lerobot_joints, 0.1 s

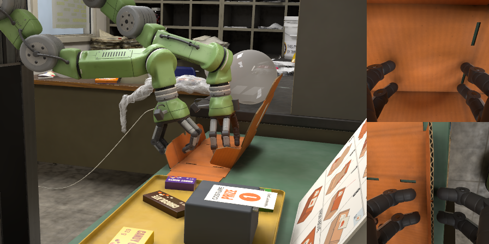R joints -16 3 25 66 24 -95 -136, 553 -77 21, 26 0 -96, -96 -1 -26, 25, tips 18 -22 131, 18 19 130, -18 19 131, -18 -19 130. L joints -16 42 4 32 21 -82 -50, 652 45 20, 17 0 -99, 0 100 0, 93, tips 18 54 147, 18 -54 146, -18 -54 146, -18 54 147. Torso joints 771. Base. Camera 935 -1198 369, -31 93 -22, 95 32 3
{"right_j1.pos": -16.3, "right_j2.pos": 2.6, "right_j3.pos": 25.4, "right_j4.pos": 66.0, "right_j5.pos": 24.5, "right_j6.pos": -95.0, "right_j7.pos": -135.6, "right_grip.pos": 20, "right_thumb_x.pos": 17.9, "right_thumb_y.pos": -22.2, "right_thumb_z.pos": 130.8, "right_index_x.pos": 18.4, "right_index_y.pos": 19.3, "right_index_z.pos": 130.4, "right_middle_x.pos": -18.4, "right_middle_y.pos": 19.4, "right_middle_z.pos": 130.8, "right_ring_x.pos": -18.4, "right_ring_y.pos": -18.7, "right_ring_z.pos": 130.5, "left_j1.pos": -15.9, "left_j2.pos": 42.2, "left_j3.pos": 4.4, "left_j4.pos": 31.8, "left_j5.pos": 20.9, "left_j6.pos": -82.0, "left_j7.pos": -49.7, "left_grip.pos": 74, "left_thumb_x.pos": 18.2, "left_thumb_y.pos": 54.4, "left_thumb_z.pos": 146.6, "left_index_x.pos": 18.4, "left_index_y.pos": -54.4, "left_index_z.pos": 146.1, "left_middle_x.pos": -18.4, "left_middle_y.pos": -54.1, "left_middle_z.pos": 146.2, "left_ring_x.pos": -18.4, "left_ring_y.pos": 54.5, "left_ring_z.pos": 147.1, "t1.pos": 770.5, "forward.pos": 0.0, "left.pos": 0.0, "turn_left.pos": 0.0}

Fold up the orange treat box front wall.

{"right_j1.pos": -16.3, "right_j2.pos": 3.0, "right_j3.pos": 25.1, "right_j4.pos": 65.5, "right_j5.pos": 24.3, "right_j6.pos": -94.6, "right_j7.pos": -135.8, "right_grip.pos": 14, "right_thumb_x.pos": 17.9, "right_thumb_y.pos": -18.2, "right_thumb_z.pos": 130.8, "right_index_x.pos": 18.4, "right_index_y.pos": 14.3, "right_index_z.pos": 130.4, "right_middle_x.pos": -18.4, "right_middle_y.pos": 14.4, "right_middle_z.pos": 130.8, "right_ring_x.pos": -18.4, "right_ring_y.pos": -13.7, "right_ring_z.pos": 130.5, "left_j1.pos": -16.6, "left_j2.pos": 43.5, "left_j3.pos": 1.9, "left_j4.pos": 30.0, "left_j5.pos": 17.7, "left_j6.pos": -78.6, "left_j7.pos": -49.7, "left_grip.pos": 62, "left_thumb_x.pos": 17.6, "left_thumb_y.pos": 52.2, "left_thumb_z.pos": 147.0, "left_index_x.pos": 18.4, "left_index_y.pos": -51.4, "left_index_z.pos": 148.0, "left_middle_x.pos": -18.4, "left_middle_y.pos": -54.5, "left_middle_z.pos": 146.0, "left_ring_x.pos": -18.4, "left_ring_y.pos": 53.8, "left_ring_z.pos": 147.1, "t1.pos": 769.6, "forward.pos": 0.2, "left.pos": 0.0, "turn_left.pos": 0.0}
